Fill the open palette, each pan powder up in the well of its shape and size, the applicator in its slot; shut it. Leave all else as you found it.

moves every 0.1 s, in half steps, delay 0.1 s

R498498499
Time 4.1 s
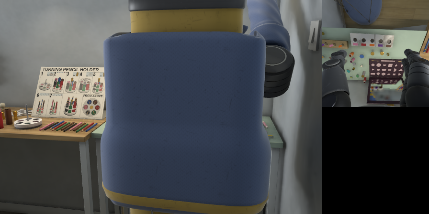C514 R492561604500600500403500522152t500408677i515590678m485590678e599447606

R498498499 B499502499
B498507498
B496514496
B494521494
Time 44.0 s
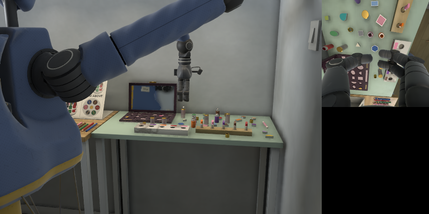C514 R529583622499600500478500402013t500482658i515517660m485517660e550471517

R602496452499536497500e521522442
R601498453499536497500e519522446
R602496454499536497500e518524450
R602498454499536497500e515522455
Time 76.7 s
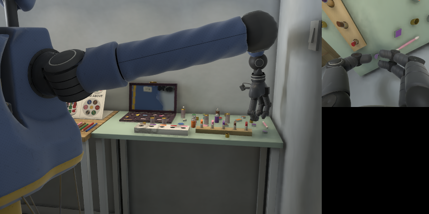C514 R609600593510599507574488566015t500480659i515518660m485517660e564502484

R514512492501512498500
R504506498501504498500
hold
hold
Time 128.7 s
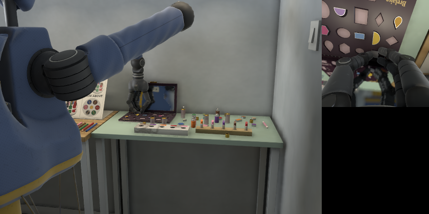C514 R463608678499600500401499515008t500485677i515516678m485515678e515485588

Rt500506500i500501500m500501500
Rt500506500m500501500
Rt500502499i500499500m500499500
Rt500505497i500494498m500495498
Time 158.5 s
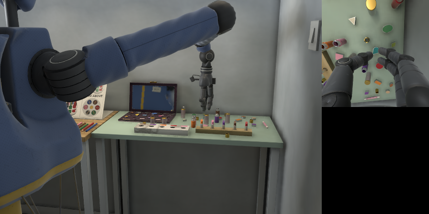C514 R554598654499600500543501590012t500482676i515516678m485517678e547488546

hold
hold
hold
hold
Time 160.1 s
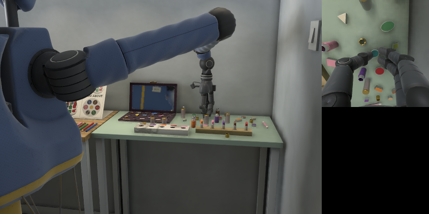C514 R554609654500600499545501589012t500482676i515516678m485517678e549494548

R498500499
hold
hold
Rt500503501i500495500m500496500
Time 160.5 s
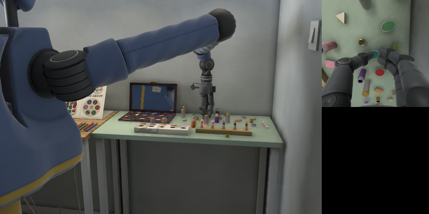C514 R554609654500600499545501589012t500482676i515516678m485517678e549495548

R498498499t500504500i500494500m500495500
Rt500505500m500495500
Rt500505500i500494500m500495500
Rt500505500i500495500m500495500
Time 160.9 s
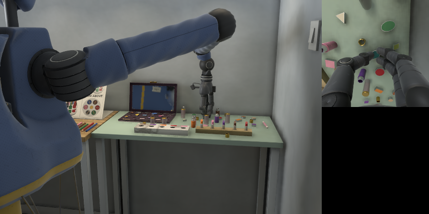C514 R554609654500600499545501589004t500486677i515512679m485512678e549495548

Rt500506500i500499500m500499500
Rt500503498i500496498m500497498
Rt500506497i500493497m500494497
Rt500508495i500490495m500490496
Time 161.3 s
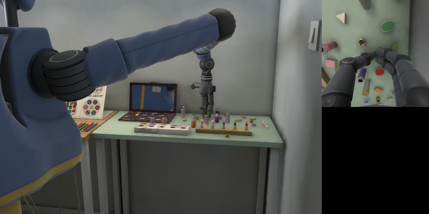C514 R554609654500600499545501589000t500489676i515510679m485512678e549495548

Rt500510496i500489495m500490496
hold
hold
R498490496t500508496i500491496m500492496e498496499
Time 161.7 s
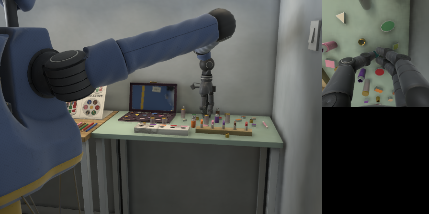C514 R554609654500600499545501589000t500489676i515510679m485511678e549495548

R493478496500498500500t500507497i500492497m500493497e498488496
R485464493501490498500t500506497i500493497
R480458490501482498500t500506498i500494498m500494498
R472472485500474500500t500505498m500495498
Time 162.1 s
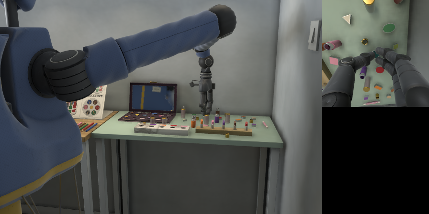C514 R552603653501600500538500592000t500488676i515508678m485511678e548490546

R464488483499468502500i500496498
R460496481499466502500t500505498
R459498482500464500500e501490491
R459496482500464500500e498486492
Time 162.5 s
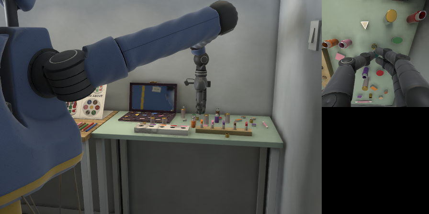C514 R544602649500600500513500599000t500488677i515508678m485511678e549487543

R460496485500464500500m500496498
R463498484500464500500t500504498i500497499
R462498486499464502500
R462496489499464502500
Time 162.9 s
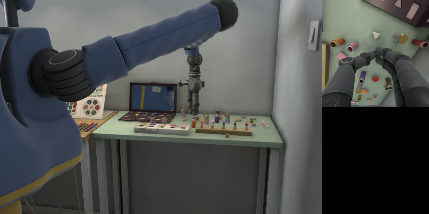C514 R536602646500600500486500599000t500488676i515507678m485511678e549485541

R463496492500464500500
R463496492500464500500e495490504
R464496494500466500500e494490506
R464498497500464500500e493492508
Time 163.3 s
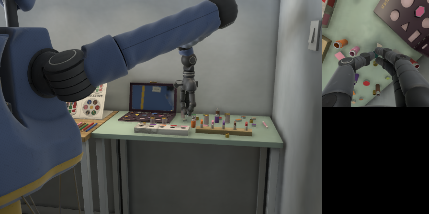C514 R528602644500600500460500591000t500488676i515507678m485511678e548482541

R465498500500464500500
R466496503500464500500
R466496503499464502500
R466498505499466502500
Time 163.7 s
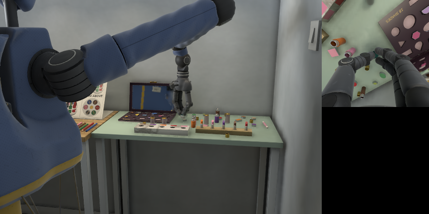C514 R521602644500600500436500577000t500488676i515507678m485511678e546480543

R469496509500466500500
R469496512500464500500e485490521
R470496515500464500500e484488523
R469498516500464500500
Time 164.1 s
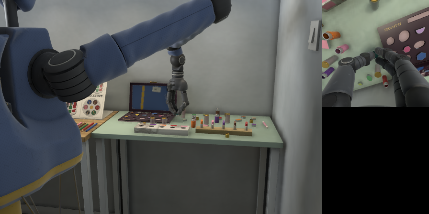C514 R515602647500600500417500556000t500488676i515507678m485511678e542477547

R471498517500464500500
R471498520503464499500
R472496523503464499500
R473496526500464500500
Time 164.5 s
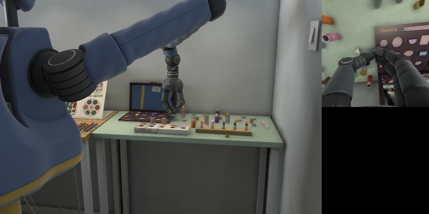C514 R509602651500600500405500531000t500488676i515507678m485511678e539476552

R474496528500464500500e474490536
R472498530500464500500
R472496530501464498500
R475496529501466498500
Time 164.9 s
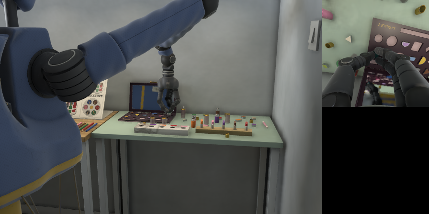C514 R503602658500600500400500504000t500488676i515507678m485511678e533473560

R476496532502466501500
R475498534502464501500
R476498532501464498500e481510535
R479500527501470498500e491524530
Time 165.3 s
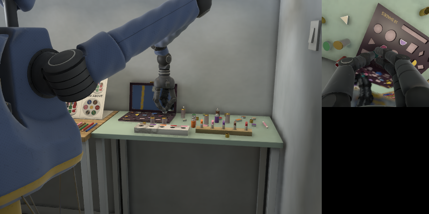C514 R498602665500600500403500477000t500488676i515507678m485511678e528473567

R482504522500478500500e494526525
R489506514500486500500
R491504506
R496502500
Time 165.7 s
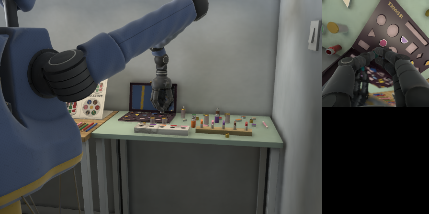C514 R496604669500600500406500466000t500488676i515507678m485511678e527475570

hold
R498498499500498500500
hold
hold
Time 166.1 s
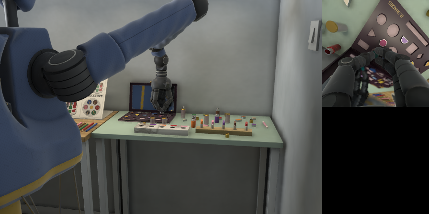C514 R496604669500600500406500465000t500488676i515507678m485511678e527476570

R497504498500504500500
R497510498
R497510498
R497506501
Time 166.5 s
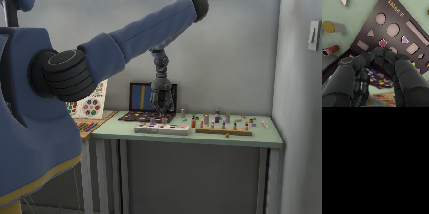C514 R495606668500600500406500467000t500488676i515507678m485511678e527477571

R497506501
R498506499
R498504499
hold
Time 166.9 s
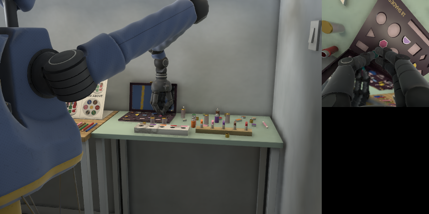C514 R495607668500600500406500467000t500488676i515508678m485511678e527478571

hold
R498498499
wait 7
Rm500496499
Rt500502499i500501499m500499499
Rt500497500i500506500m500503500
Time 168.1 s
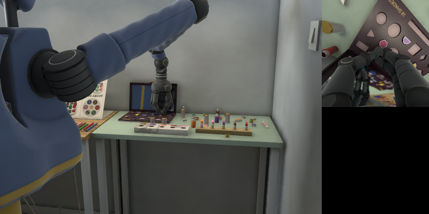C514 R496607668500600500406500467000t500488676i515508678m485511678e527478571

Rt500494500i500509500m500506500
Rt500493501m500506501
hold
Rt500499500
